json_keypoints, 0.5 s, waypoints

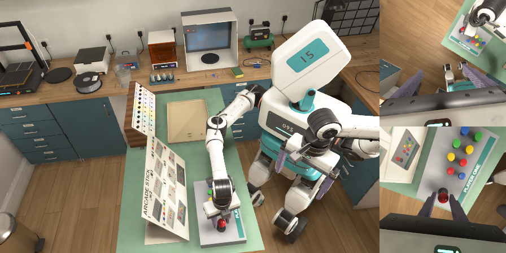R 569 3 918, 0 0 -100, -90 43 0, 44. L 404 176 1224, 0 0 -100, 0 -100 0, 128. Base. Camera 924 288 1951, -45 -53 -72, -71 70 -7
{"right": {"points": [569.0, 2.2, 1037.9, 598.0, -11.1, 917.9, 540.5, 16.3, 917.9]}, "left": {"points": [404.0, 176.2, 1343.7, 404.2, 102.0, 1223.8, 404.0, 250.0, 1223.6]}, "base": [0.0, 0.0, 0.000]}

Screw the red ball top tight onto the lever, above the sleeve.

{"right": {"points": [568.8, 2.7, 1036.9, 600.8, 2.6, 916.9, 537.1, 3.4, 916.9]}, "base": [-0.1, 0.0, 0.000]}
